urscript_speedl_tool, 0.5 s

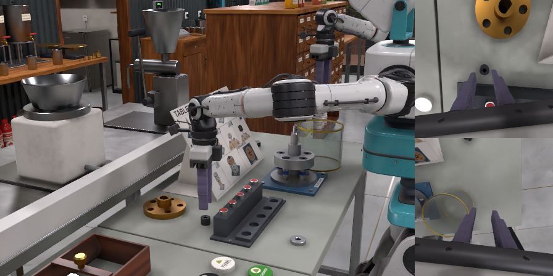R 418 367 1807, 0 100 0, 66 0 75, 35. L -14 548 1220, 0 100 0, 21 0 98, 35. Base. Camera 614, 0 29 96, 100 2 0

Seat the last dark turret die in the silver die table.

speedl(in_tool([-0.001, 0.000, 0.000, 0.00, 0.00, 0.00]), a=5) # right
rq_move(185) # right
speedl(in_tool([0.002, 0.003, 0.074, -0.01, 0.01, 0.00]), a=5) # left
rq_move(185) # left
set_base([0.000, 0.000, 0.000])
